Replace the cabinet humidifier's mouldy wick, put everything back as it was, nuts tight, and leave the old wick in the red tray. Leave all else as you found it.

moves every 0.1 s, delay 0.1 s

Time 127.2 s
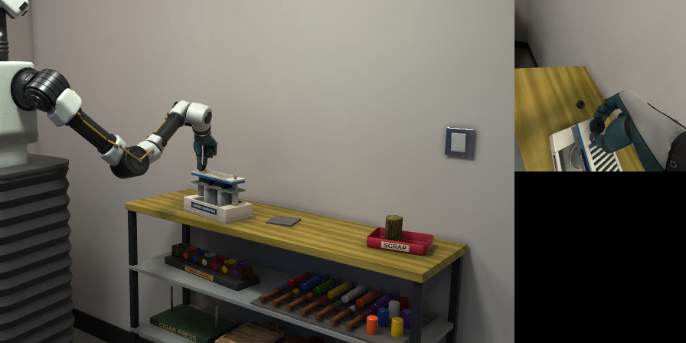C511 R450601803500600500519500598024t515527624i524566626m507565625r490540565l479539559e398586727

R498498500500558500500i499495498m499493497r500500497
R499498500500562500500t505514496i499494498r500500497l501500497
R499498500499562500500t506515496m499491496
R499498500499563500500t507516495i499494498r500500497
R499498500499563500500t507516496r500500497l500500498
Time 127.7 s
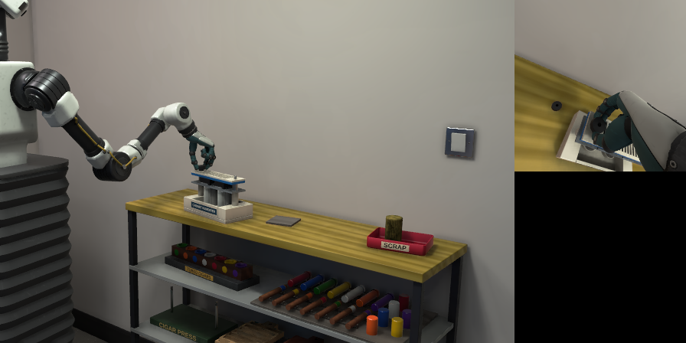C511 R450601803499600500592501539022t511528624i524565625m506566625r490540560l479539555e381589739

R499498499499559499500m499490497l500500498
R499497499499540499500t510516496r500501497l500501498
hold
Rt513516496m499488495l500501499
hold
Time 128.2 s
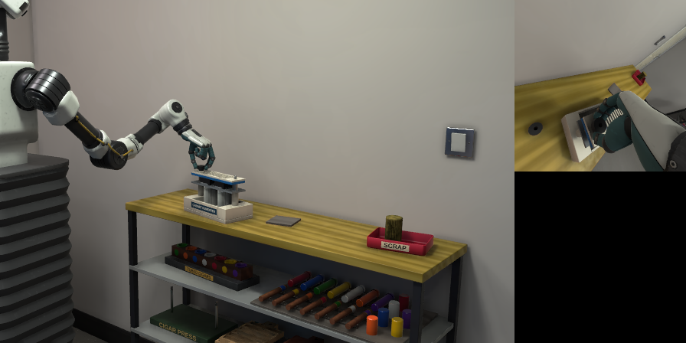C511 R450601803500600500599500485022t510528624i524563624m506567626r491541557l479540552e378582749

Rr499501499l500501499
Rt505508498i499498499m500494498r500501500
R498499497t499500500i500501500m500500501r500499500l500500501
Rt499498500i500502500m500502500r500499500l500499501
R499498497500501500500t499496500i500504500m499504500
R499494498t501489500i500511500m499510499r500500502l500500502
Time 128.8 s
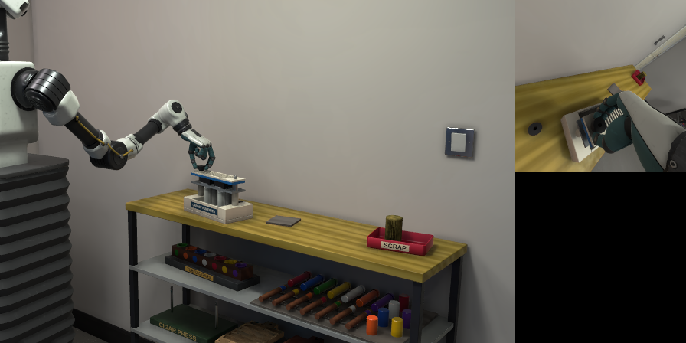C511 R450601803500600500599500484026t511526624i525565624m507569626r490541557l478540552e378582748

R499488499t503486500i500518500m500513499r500500504l501499504
R499480500500497500500t504489500i499515500m500509499r500499504l501499503
R498474501500493500500t503495500i499506501m500504500r500500505l500500502
R498476505500488500500r500500504l500500502
R497488511500484500500
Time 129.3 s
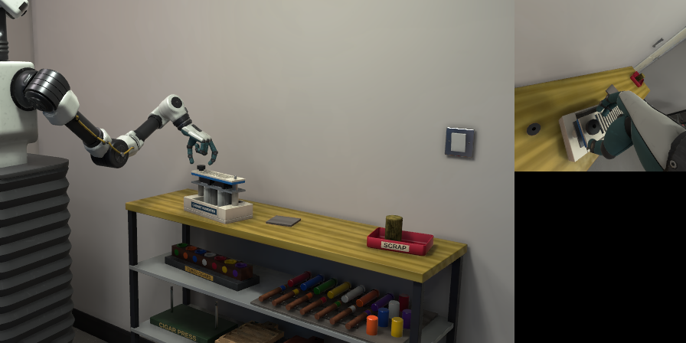C511 R450594803500600500599500489054t514513624i524582625m506581625r490540562l478540556e380580750

R496505519500482500500r500500502l500500502
R494520526500482500500r500500502l500500502
R493529530500481500500
R493531532501480499500
R493531531501480499500l501500501
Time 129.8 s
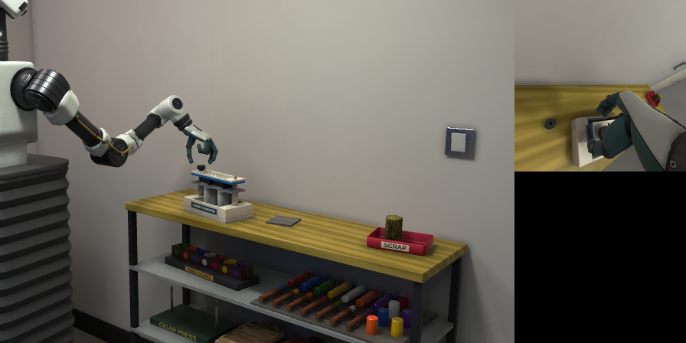C511 R448600814499600499598501519053t514513624i524581626m506581625r490540566l478539559e378580751

R493531531501480500500
R494532529501480500500
R495534526501480500500
R496536519501481499500
R497538511501481499500
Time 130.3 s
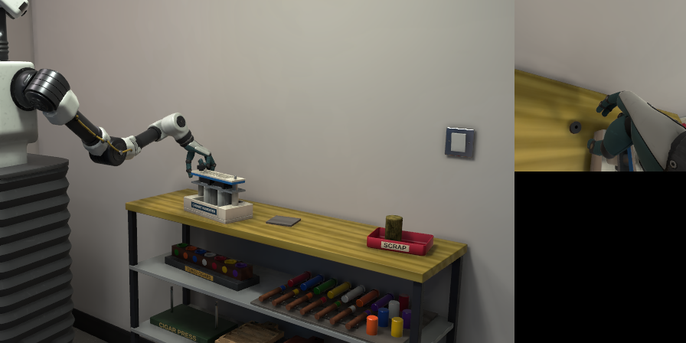C511 R446617828499600500586501550053t514513624i524581626m506581625r490540566l479539560e378579752

R498534504501484499500
R499526500500489500500
R499514500500494500500
R498505500
hold
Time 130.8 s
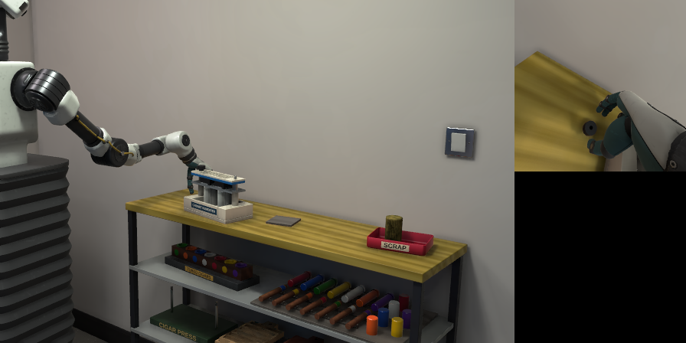C511 R446630830500600499575501567053t514513624i524581626m506581625r490540566l479539560e379580750

hold
hold
R499498499
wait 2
R499497499
hold
R499498499
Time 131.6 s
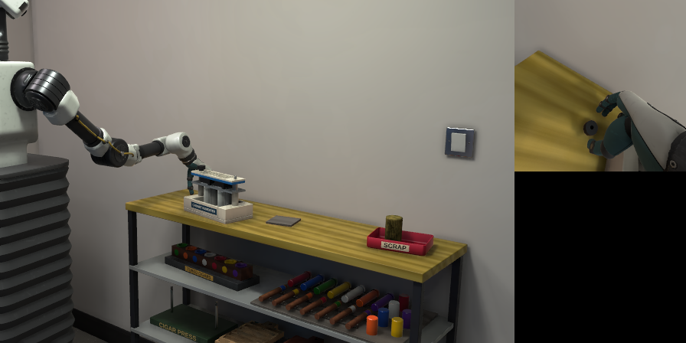C511 R446630830500600500575500567053t514513624i524581626m506581625r490540566l479539560e379580750

hold
R499500499t501505500i500495500m500495500
R499506499
R498514499t500505500i500495500m500495500
R498517499t500504500i500495500m500495500
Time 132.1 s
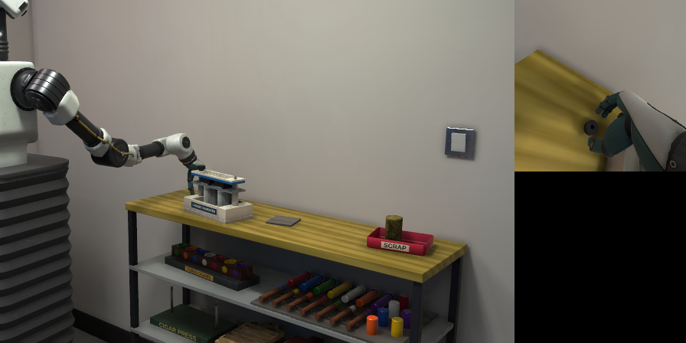C511 R446633829500600500575500567044t515517624i524576626m506576625r490540566l479539560e379580750

R498514500t500503500i500494500m500495500
R499507500t500503500i500494500m500495500
Rt500503500i500494500m500495500
Rt500504500i500494500m500495500
Ri500494500m500495500
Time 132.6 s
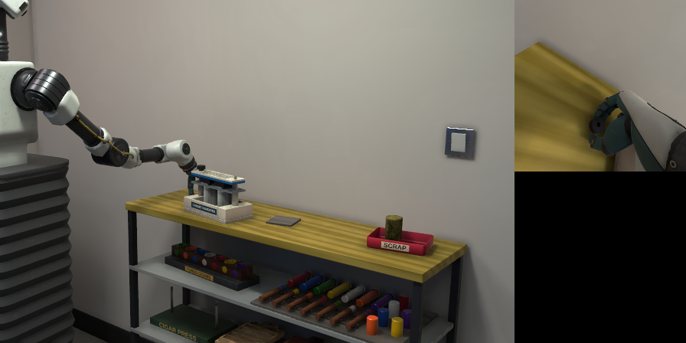C511 R446637829500600500575500567031t515522624i524567626m506569625r490540566l479539560e379580750

Rt500504500i500494500m500495500
Rt500504500i500494500m500495500
Rt500499500i500499499m500495500
Ri500500499m500497500
Rt501507499i499495499m500498499
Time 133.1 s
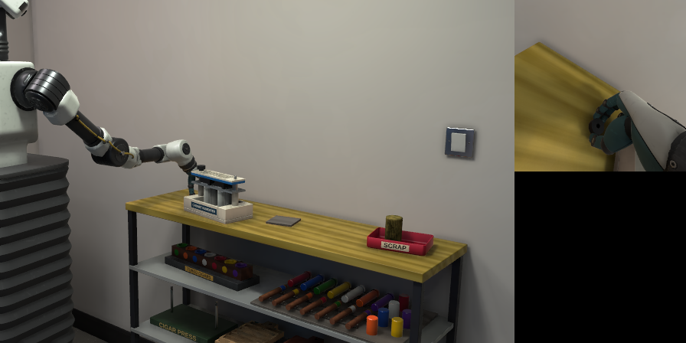C511 R446637829500600500575500567027t515521624i524563625m506563626r490540566l479539560e379580750

Rt501514497i499492498m500497498r500500497l500500497
R498491499500499500500t501511498i499494499m500498498
R498482499500498500500t501511498i499494498m500497498
R499466500501495500500t501511498m500496498r500500497l501500498
R499453500500492500500i499493498l501501498
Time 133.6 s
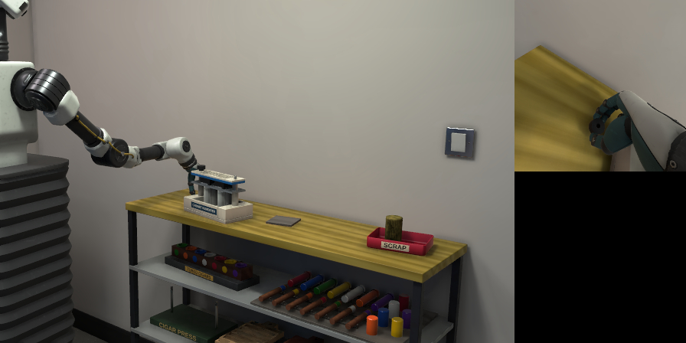C511 R446632829500600500573500569024t515524624i524562626m506563625r491540563l479539556e379581749

R499443499500490500500t501512498r500500497l501501498
R499438499500489500500r500500497l500500498
R500437497500488500500t502513497i499492498m500495498l500500498
R502437494500487500500t502515496m500494498r499501497l500500498
R508444483500486500500l500501498
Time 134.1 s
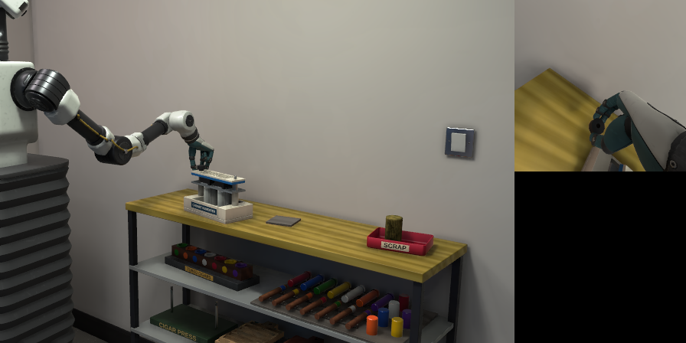C511 R446604829500600500559500581023t515524624i525562626m507563625r491540559l479540553e384577750

R515454471500485500500i498491497
R522470458500486500500t502514497r500501499l500501499
R527484451500487500500
R529495447499488500500
R529498447500488500500r500501499
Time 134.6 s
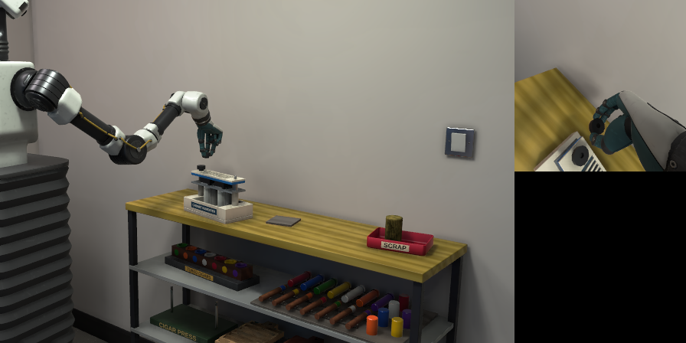C511 R458591810500600500539500592023t515524624i524562626m507563625r490541557l478542551e399578737

R529500446500488500500
R529500447500489501500
R529499447500489501500
R529499447500489500500
R529500448500490500500
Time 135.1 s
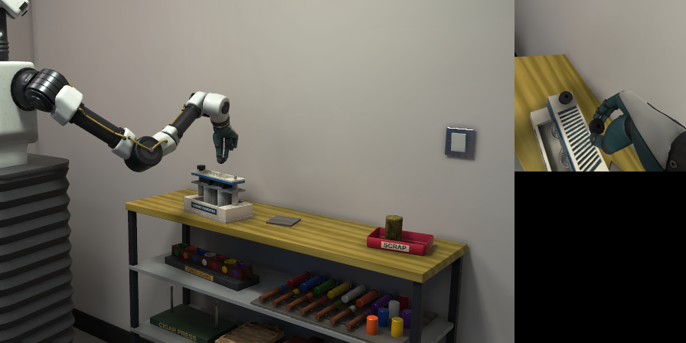C511 R472592784500600500521500598023t515524624i524562626m507563625r490542556l478542551e415575712

R527501450500491500500
R522503459500491500500
R515506471500491500500
R507509485500493500500
R501510495
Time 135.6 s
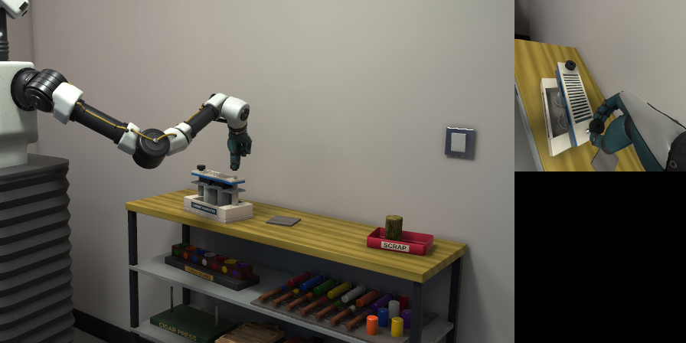C511 R483595767500600500506500600023t515524624i524562626m507563625r490542556l478542551e421569699

R498507499500499500500t503515496m499495498r499501499
R498502500
hold
hold
hold
hold
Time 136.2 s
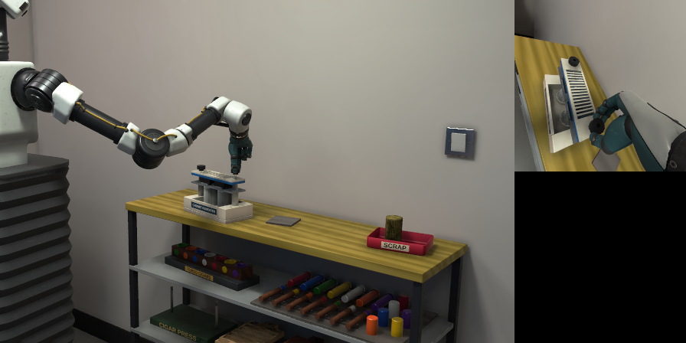C511 R483597767500600500505500600023t515525624i524562626m506563625r489543556l478542551e421569699

hold
R498498501
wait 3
R498499500
R498501500
R498504501
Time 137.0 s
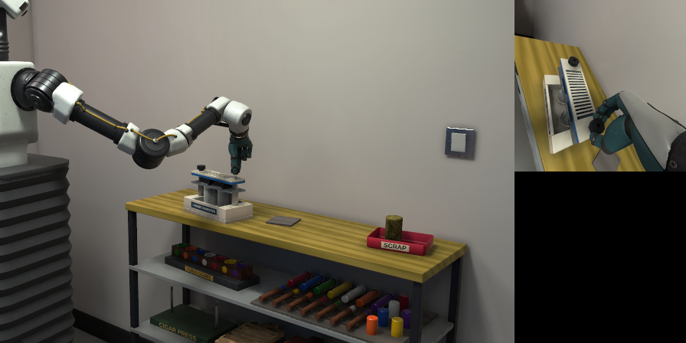C511 R483597767500600500505500600023t515525624i524562626m506563625r489543556l478542551e421569699

R498505500
R498503500
hold
hold
hold
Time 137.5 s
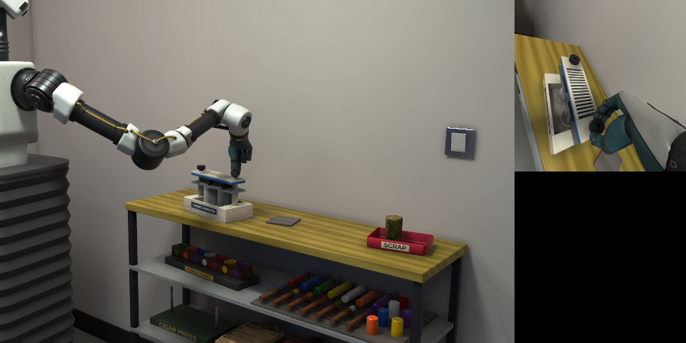C511 R483599767500600500505500600023t515525624i524562626m506563625r489543556l478542551e420570699

R498500500
R498501499500503500500
R498501499500519500500
R498499499500536500500t502514497i498490497m500495499
R498498499500549500500
R498498499500554500500
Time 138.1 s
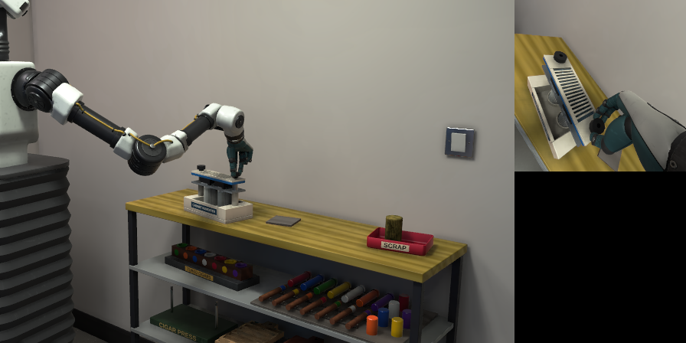C511 R483600767500600500543500590023t515525624i524562626m506564626r489543556l478542551e417575694

R498499500500556500500
R498499500500559500500
R497499500500551500500
R497499500499531500500
hold
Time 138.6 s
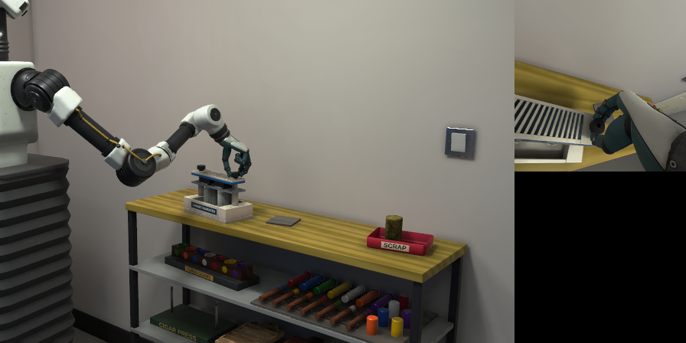C511 R483600767500600501595500531023t514525624i524562626m506564626r489543556l478542551e408585707

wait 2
Rt502507499i499494498m500496499
R497500500t500501500i500499500m500499500
Rt500498500i500502500m500502500
R497499500t500496500i500504500m500504500
R494498498t500491499i500513499m500511499r500499502l500499502
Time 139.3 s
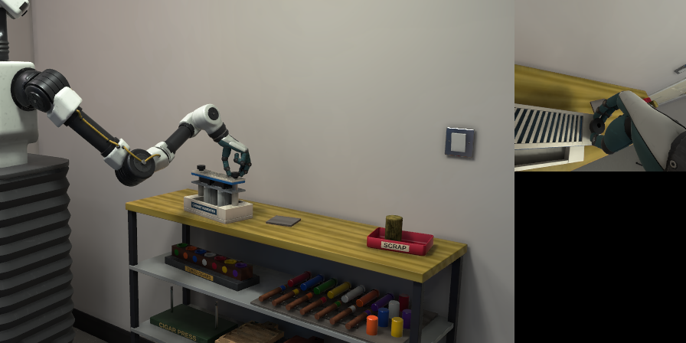C511 R483600767500600500596500529026t514524624i524564626m506566626r489543556l478542551e407585708

R492498494t501493500i500514499m500513499r500499504
R492498483500497500500t501497500i499509499m500509499r500498507l501498505
R491498473500494500500i499502500m500502500l500499503
R486498473500492500500m500498500r500500503
R478498481500491500500i499493500r500500502l500500502
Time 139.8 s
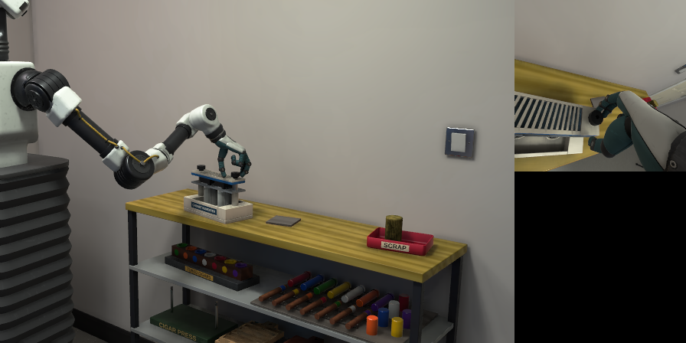C511 R480600761500600500594500534048t515517624i524582625m506577625r490540562l478540556e409585693

R473498498500491500500t500501500i500491500r500500502
R473498513500491500500i501490499
R481499527500491501500r500500502l501500502
R493500531500491501500i501499500
R507501526500491501500i500502500
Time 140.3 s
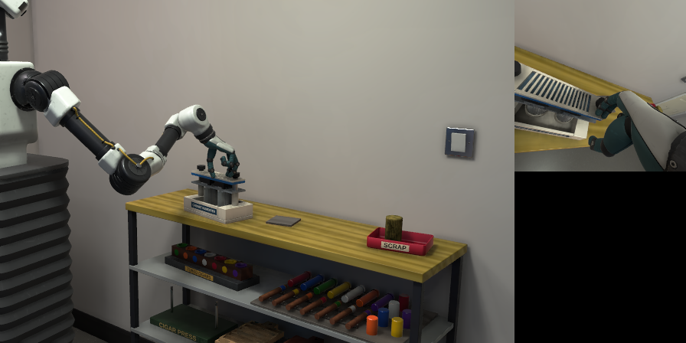C511 R470599762501600500589499547039t515518624i524572625m505572624r490540565l478539558e407588694

R519502517500491500500i500503501m501507502
R528502501500491500500m501509502
R531502487500491500500m500511503
R526501471499492500500m500511503
R514501465500493501500m498503501
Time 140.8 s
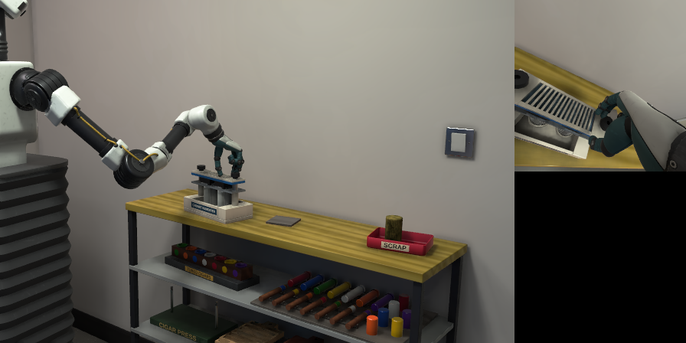C511 R479600766500600500580500560044t515518624i524575626m508579626r490541566l479540559e412582693

R498498468500493500500m499499500
R484498477500492500500i499494499m499496499
R473498492500491500500i499492499
R469498506500491500500i500492499
R475498519500491500500i501496499
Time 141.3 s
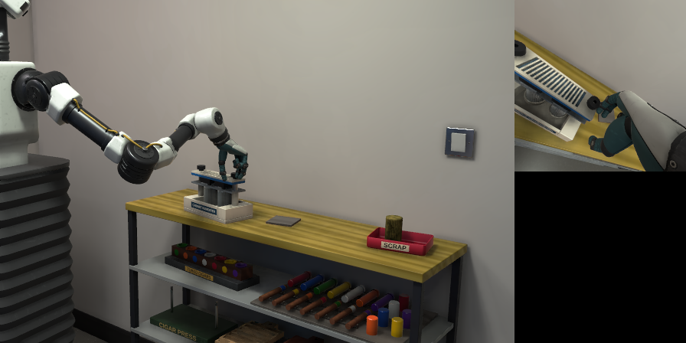C511 R477600755500600500572500569042t515518624i522574625m506577625r490541566l479540559e415574674

R486499526500491500500i501500500m500499500
R501501527500491501500i501502500
R514502523499491501500i500503501m501505502
R526502510499491500500m501508502
R533502497499491500500m500512503
